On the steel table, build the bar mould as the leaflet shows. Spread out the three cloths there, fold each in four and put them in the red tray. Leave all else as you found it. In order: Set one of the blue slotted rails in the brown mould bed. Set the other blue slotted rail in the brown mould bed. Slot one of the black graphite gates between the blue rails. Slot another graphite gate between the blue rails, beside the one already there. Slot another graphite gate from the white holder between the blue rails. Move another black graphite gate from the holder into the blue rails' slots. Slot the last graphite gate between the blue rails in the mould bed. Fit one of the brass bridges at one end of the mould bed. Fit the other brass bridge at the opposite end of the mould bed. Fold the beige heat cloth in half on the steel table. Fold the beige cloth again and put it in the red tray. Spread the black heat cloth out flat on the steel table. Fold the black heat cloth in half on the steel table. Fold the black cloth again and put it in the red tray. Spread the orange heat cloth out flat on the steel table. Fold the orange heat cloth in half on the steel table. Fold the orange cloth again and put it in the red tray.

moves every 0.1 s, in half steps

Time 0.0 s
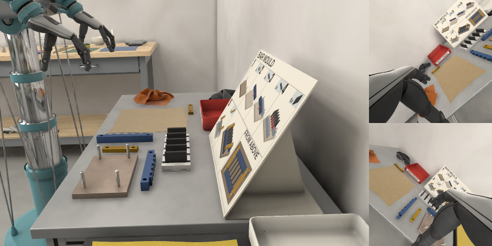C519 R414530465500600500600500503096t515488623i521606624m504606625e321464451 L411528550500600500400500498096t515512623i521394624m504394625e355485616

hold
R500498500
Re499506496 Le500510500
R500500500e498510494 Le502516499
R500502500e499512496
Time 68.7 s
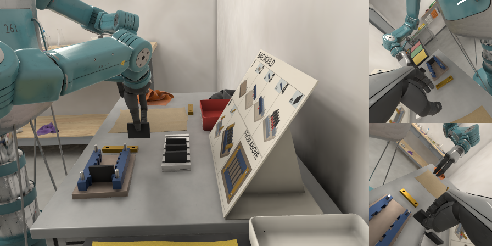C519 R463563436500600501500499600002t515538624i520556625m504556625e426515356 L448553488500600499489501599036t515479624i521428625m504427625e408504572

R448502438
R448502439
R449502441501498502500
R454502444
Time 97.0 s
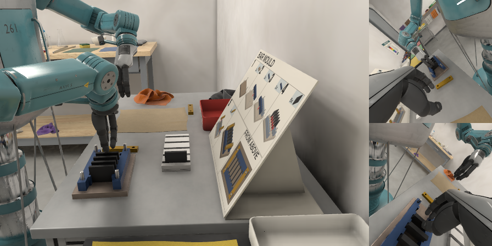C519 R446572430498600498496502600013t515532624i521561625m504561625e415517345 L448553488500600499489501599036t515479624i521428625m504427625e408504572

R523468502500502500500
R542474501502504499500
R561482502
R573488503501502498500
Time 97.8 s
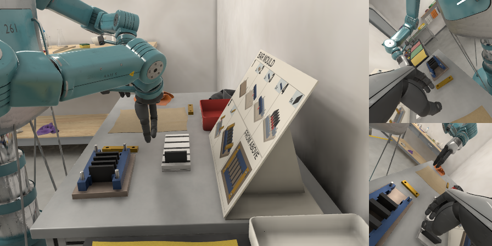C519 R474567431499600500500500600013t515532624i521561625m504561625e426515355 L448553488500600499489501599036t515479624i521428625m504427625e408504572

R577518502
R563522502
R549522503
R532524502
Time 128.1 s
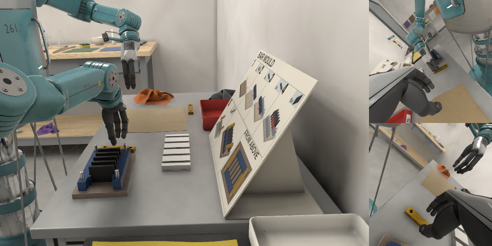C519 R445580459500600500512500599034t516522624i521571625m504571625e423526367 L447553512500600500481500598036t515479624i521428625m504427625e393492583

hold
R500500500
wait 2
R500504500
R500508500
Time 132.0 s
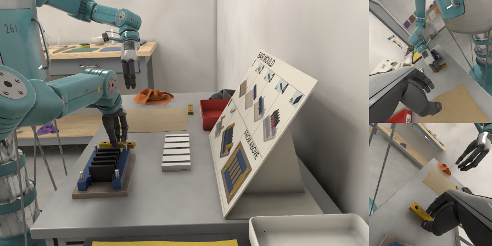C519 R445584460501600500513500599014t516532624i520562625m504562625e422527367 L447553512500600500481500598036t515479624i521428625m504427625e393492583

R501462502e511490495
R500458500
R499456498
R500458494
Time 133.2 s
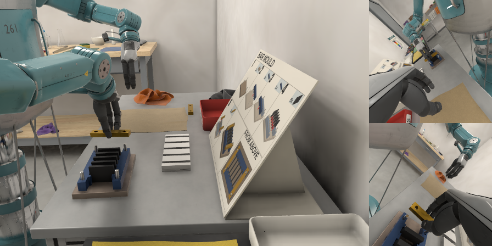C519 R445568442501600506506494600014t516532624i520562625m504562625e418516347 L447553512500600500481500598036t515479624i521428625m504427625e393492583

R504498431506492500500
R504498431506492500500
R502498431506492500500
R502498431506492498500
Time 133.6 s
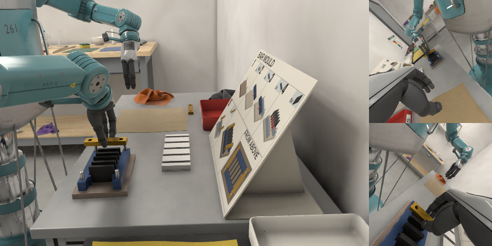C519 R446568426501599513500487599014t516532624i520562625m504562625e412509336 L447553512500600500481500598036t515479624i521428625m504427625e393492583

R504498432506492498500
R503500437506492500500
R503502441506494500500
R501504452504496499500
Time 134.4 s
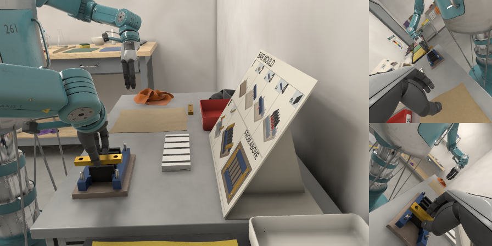C519 R447570406501598519493481598014t516532624i520562625m504562625e402504328 L447553512500600500481500598036t515479624i521428625m504427625e393492583

R501512487
R500508492
R500506494
hold
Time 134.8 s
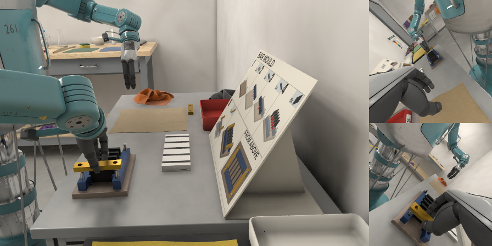C519 R447572404501598519493482598014t516532624i520562625m504562625e402504328 L447553512500600500481500598036t515479624i521428625m504427625e393492583

hold
hold
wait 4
R501500502498500501500
R501502502496498501500
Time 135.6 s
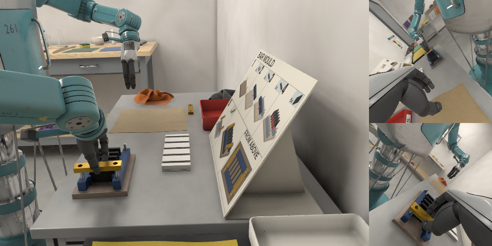C519 R447572404501598518493482598014t516532624i520562625m504562625e402504328 L447553512500600500481500598036t515479624i521428625m504427625e393492583

R501502502497498503500
R500502500497498503500
R500502500
R501502502498498501500
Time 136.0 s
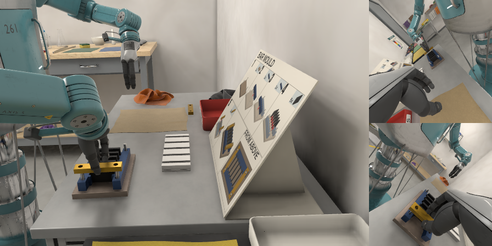C519 R447573404499599516492484598014t516532624i520562625m504562625e403505329 L447553512500600500481500598036t515479624i521428625m504427625e393492583

R501502502
R500502500498500501500
R500502500
R500502500
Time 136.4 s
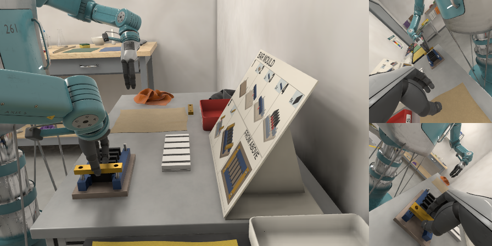C519 R447574404498599515491485599014t516532624i520562625m504562625e404505330 L447553512500600500481500598036t515479624i521428625m504427625e393492583

R500504500
R500504500
R500504500e504496501
hold
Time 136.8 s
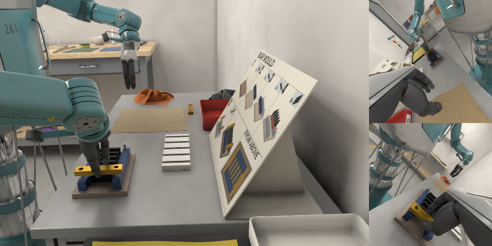C519 R447575404498599515491485599014t516532624i520562625m504562625e404505330 L447553512500600500481500598036t515479624i521428625m504427625e393492583

R500502500
R498504501
R500504500
R500502500
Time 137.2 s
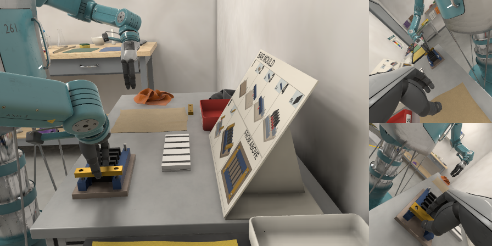C519 R447576404498599515491485599014t516532624i520562625m504562625e404505330 L447553512500600500481500598036t515479624i521428625m504427625e393492583

hold
hold
Rt499489500i500500501m500500501
Ri500500501m500500501
Rt499488500i500500499m500500499
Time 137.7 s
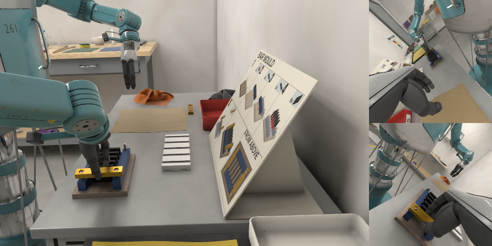C519 R447575404498599515491485599021t515526624i520562626m504562626e404505330 L447553512500600500481500598036t515479624i521428625m504427625e393492583

R499504498t499489500i500499499m500500499
Rt500496500
Rt500501500i500499500
hold
hold
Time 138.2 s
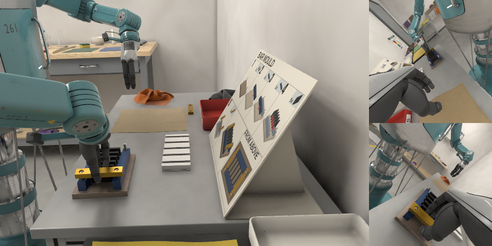C519 R447576404498599515491485599027t515520624i521563626m504562625e404505330 L447553512500600500481500598036t515479624i521428625m504427625e393492583

hold
R500500500
R501500502m500499500
hold
R501498504
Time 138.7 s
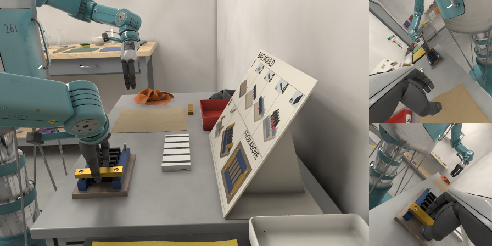C519 R447576404498599515491485599026t515521624i521562626m504561625e404505330 L447553512500600500481500598036t515479624i521428625m504427625e393492583

R499496504
R499494504
R501490502m500501501
R501484502
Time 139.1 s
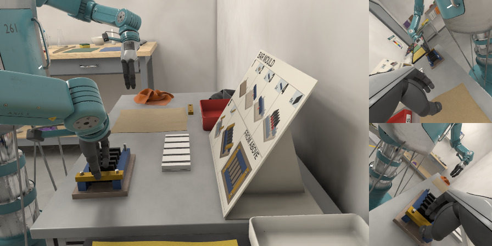C519 R447574405498599515491485599026t515521624i520562625m504561625e404505330 L447553512500600500481500598036t515479624i521428625m504427625e393492583

R501478502
R501474502
R500476500
R500482500
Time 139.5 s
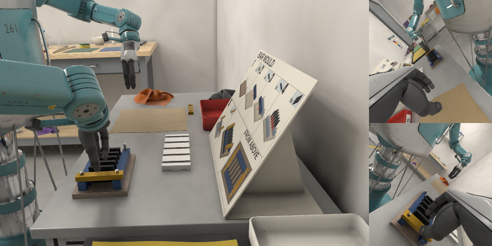C519 R447570405498599515491485599026t515521624i520562625m504562625e404503329 L447553512500600500481500598036t515479624i521428625m504427625e393492583

Rt499499501
hold
R500500500
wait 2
R501496498t501505500i501508500m500507500 L505502505500496500500
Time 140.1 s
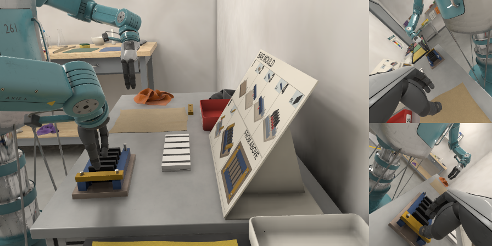C519 R447568406498599515491485599027t514519625i520562625m504562625e404502329 L447553512500600500481500598036t515479624i521428625m504427625e393492583

R501492496 L511502509500490500500t500494499i500502500m500502499
R500488492m500506500 L519504518500484500500t500498500i500501500m500503500
R501482487i500502500 L527506524500476500500t500497500i500501500m500501500
R500478485 L533508530500470500500t501490498i500506499m500504499
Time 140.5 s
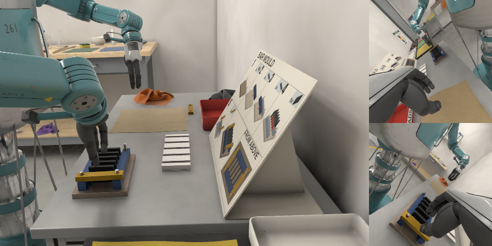C519 R447566404498599515491485599030t515524625i521569625m504569626e403501328 L451554515499600500470500595032t515476624i521429625m504429625e392492583

R500476484 L536508534500468500500t500500501i500499500m500501500
R502478483500502500500 L539508535500466500500t500494499i500504500m500503500
R504482482498504501500 L539510535502466499500t499505501i500499501m500499501
R504486482498506501500 L539510535501466498500
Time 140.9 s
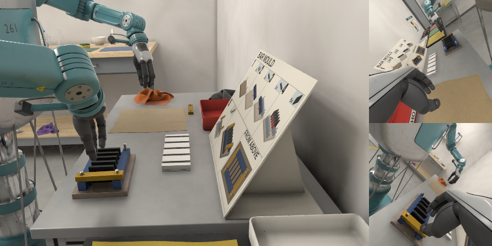C519 R447561400499599514493486599030t515524625i521569625m504569626e402498326 L459556523499600500448500585024t515471624i521432625m504432625e391491584

R504488482498508501500 L541508535499466498500m500499500
R504490482496510501500 L541508535500466500500
R505492480496510501500 L538508533500466500500
R505494480496510501500 L538508533502466499500
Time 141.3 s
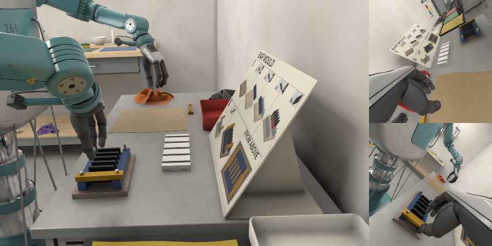C519 R448559396499599512499488599030t515524625i521569625m504569626e399495324 L467557530500600499428500570029t515475624i521431625m504431625e392492583

R505494482496512501500 L539510535502466499500
R505492482496512499500 L541510535499466498500
R505492482496510499500 L541510535499466498500
R505494482496510501500 L541514535502466499500
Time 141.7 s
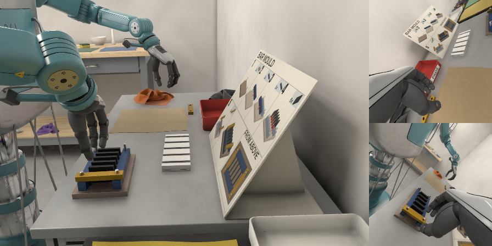C519 R449558393500600509507491599030t515524625i521569625m504569626e397492322 L475559536500600499415500552029t515475624i521431625m504431625e393494582

R505494482496510501500 L542518532502466499500
R505492482496512501500 L547524529500466500500
R505492482496512499500 L550530530500466500500
R505492482496510499500 L550532530502466499500
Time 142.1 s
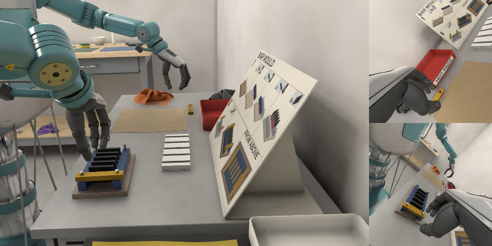C519 R451556388500600506516494599030t515524625i521569625m504569626e395489321 L485565544500600499404500527029t515475624i521431625m504431625e398499579

R505494482496510501500 L549532528502468499500
R505494482496510501500 L546532525501470498500
R504492482496510501500 L541534520501474498500
R503492481498512501500 L529534515500482500500
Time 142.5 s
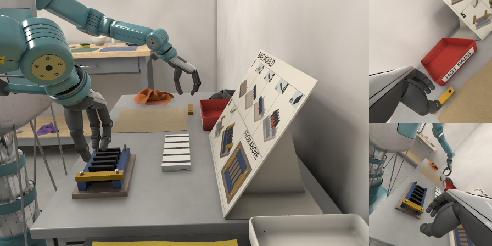C519 R452555384500600503523497597030t515524625i521569625m504569626e393487320 L495572549500600500400500505029t515475624i521431625m504431625e404506573

R505492480498512499500 L519532509500490500500
R506494484496510499500 L512530505
R505494486496508501500 L506528500502498499500
R503496489498506501500 L502520499
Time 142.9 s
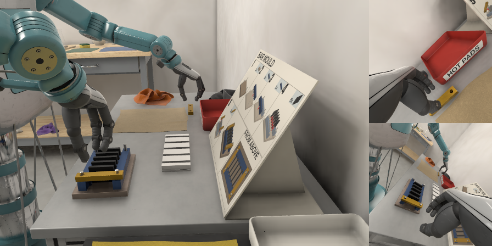C519 R452553381500600501530499596030t515524625i521569625m504569626e391484319 L498577550500600500400500500029t515475624i521431625m504431625e407510569

R502498493498504501500 L502512499e506500498
L502506499
hold
hold
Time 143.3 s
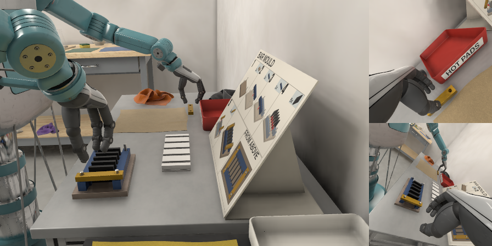C519 R453553380500600500532500595030t515524625i521569625m504569626e391484319 L498580550500600500400500500029t515475624i521431625m504431625e407510569

hold
L498504501
L498508501
L499514502
L499516502
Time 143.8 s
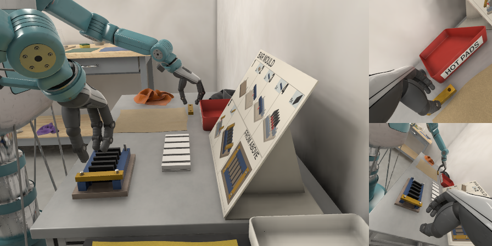C519 R453553380500600500532500595030t515524625i521569625m504569626e391484319 L498581551500600500400500500029t515475624i521431625m504431625e407510569

L498518501
L500518500
L500516500
L500512500
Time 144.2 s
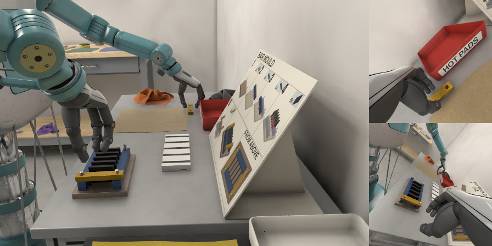C519 R453553380500600500532500595030t515524625i521569625m504569626e391484319 L498585551500600500400500500029t515475624i521431625m504431625e408512568

L500510500498500499500
L500508500
L500506500500500500500
L500504500
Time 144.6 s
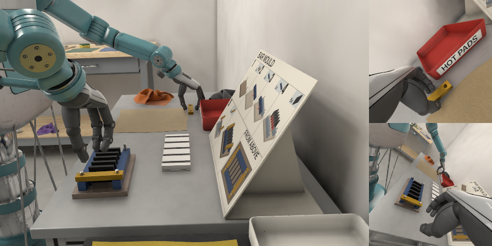C519 R453553380500600500532500595030t515524625i521569625m504569626e391484319 L498587551500600499400500500029t515475624i521431625m504431625e408513567

hold
L500502500
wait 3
Lt500494500i500506500m500505500
Lt500489500i500511500m500511500
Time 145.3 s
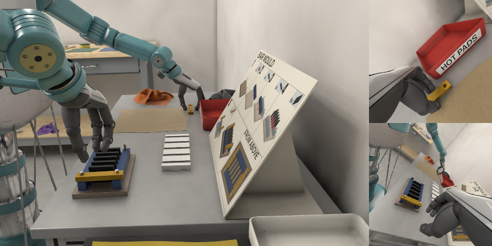C519 R453553380500600500532500595030t515524625i521569625m504569626e391484319 L498587551500600500400500500028t515475624i521432626m504432625e408513567

Lt501497500i500502500m500501500
Lt501490498i500506498m500503499
Lt502481494i499512496m500506498
L500500500t502477492i499515495m500509497
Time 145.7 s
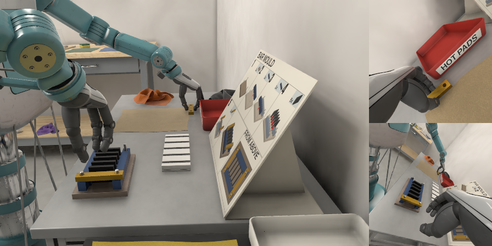C519 R453553380500600500532500595030t515524625i521569625m504569626e391484319 L498587551500600500400500500016t515468624i521438625m504437625e408513567

hold
hold
hold
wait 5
L500498500
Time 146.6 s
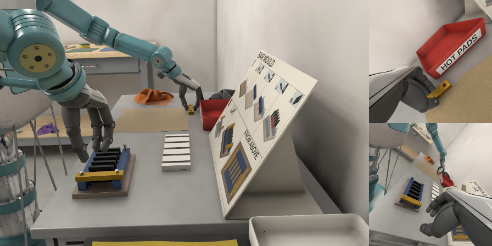C519 R453553380500600500532500595030t515524625i521569625m504569626e391484319 L498587551500600500400500500015t515468624i521438625m504438625e408513567

L500494500
L500490500
L500484500
L500478500
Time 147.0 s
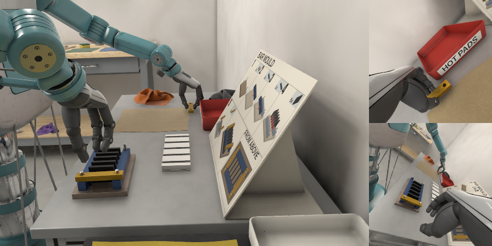C519 R453553380500600500532500595030t515524625i521569625m504569626e391484319 L498585551500600500400500500015t515468624i521438625m504438625e407512568

L498472501
L498464499
L496458499
L494456500
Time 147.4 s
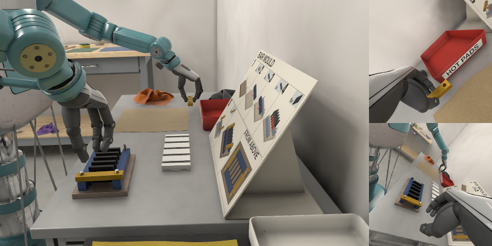C519 R453553380500600500532500595030t515524625i521569625m504569626e391484319 L497577551500600500400500500015t515468624i521438625m504438625e406509570

L492456500
L490458494500502500500
L489460489500506500500
L482468474498512501500
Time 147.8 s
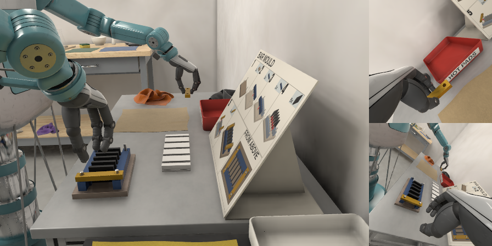C519 R453553380500600500532500595030t515524625i521569625m504569626e391484319 L495569549500600500400500503015t515468624i521438625m504438625e404505574

L476476459498520499500
L469486446498528499500
L464492437498532499500
L463494433498534499500
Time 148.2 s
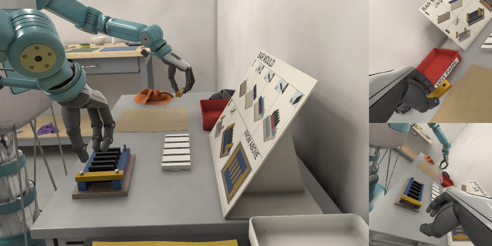C519 R453553380500600500532500595030t515524625i521569625m504569626e391484319 L488566537502600498403502523015t515468624i521438625m504438625e401503576

L463494431497534497500
L462496429497534497500e497494503
L462496429498534499500
L463494431498534499500
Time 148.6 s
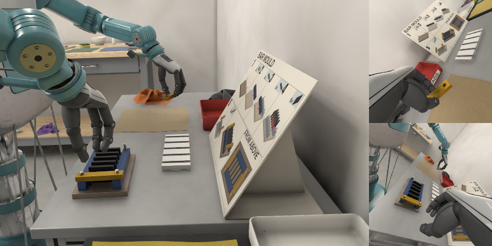C519 R453553380500600500532500595030t515524625i521569625m504569626e391484319 L480565522503600496411504546015t515468624i521438625m504438625e400503577

L463494431496534499500
L463494431496536499500
L465494431497536497500
L465496431497534497500
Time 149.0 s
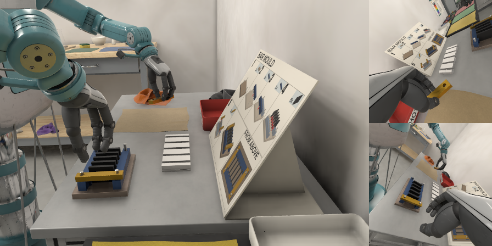C519 R453553380500600500532500595030t515524625i521569625m504569626e391484319 L472564508503600493426507567015t515468624i521438625m504438625e401504576

L463496431498534499500
L463494431498534499500
L463494431498534499500
L465494431498534499500
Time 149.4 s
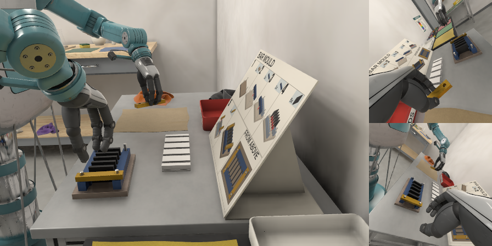C519 R453553380500600500532500595030t515524625i521569625m504569626e391484319 L465563493503600491445509583015t515468624i521438625m504438625e404506573

L464496429498532499500
L466500428498528499500
L468502428498526499500e529518469
L470504427498524499500e530520467
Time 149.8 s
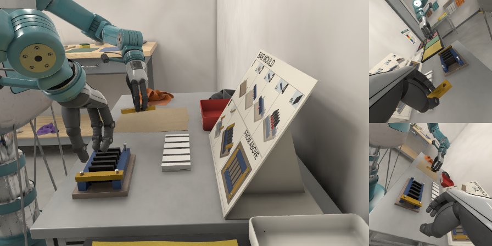C519 R453553380500600500532500595030t515524625i521569625m504569626e391484319 L457564478502599489464511593015t515468624i521438625m504438625e410511567

L471504425498522499500e529524461
L469506425498520499500e528526457
L469506425498520499500
L472506427498520499500
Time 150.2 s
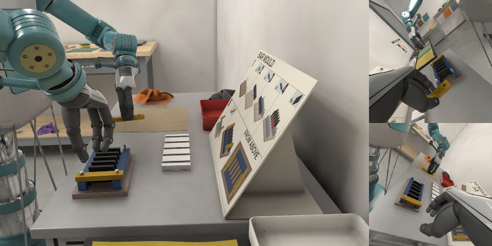C519 R453553380500600500532500595030t515524625i521569625m504569626e391484319 L451565462501599487478513597015t515468624i521438625m504438625e416516558

L472506427498520499500
L473506431498520499500
L475508438499516498500
L482510451499512498500
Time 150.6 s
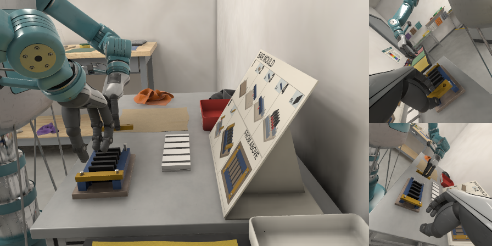C519 R453553380500600500532500595030t515524625i521569625m504569626e391484319 L446567448501599487491513599015t515468624i521438625m504438625e421520547

L490514463498508501500
L495514474
L497514482
L500514485
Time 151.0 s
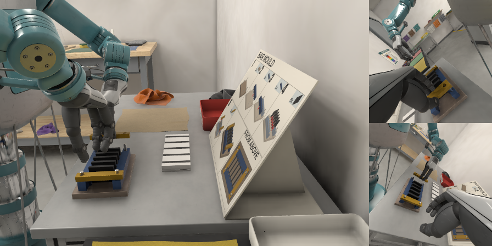C519 R453553380500600500532500595030t515524625i521569625m504569626e391484319 L445570443500599486494514599015t515468624i521438625m504438625e422523542

L501512487
L500508492
L501506496
hold
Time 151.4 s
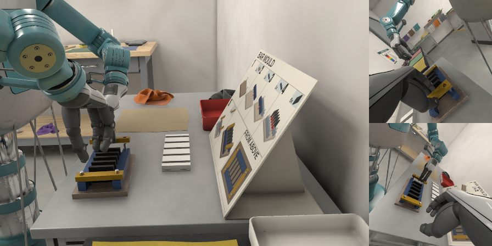C519 R453553380500600500532500595030t515524625i521569625m504569626e391484319 L445572441500599486494514599015t515468624i521438625m504438625e422524540

hold
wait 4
L500500500501502498500
L498500499
L498502499501502498500
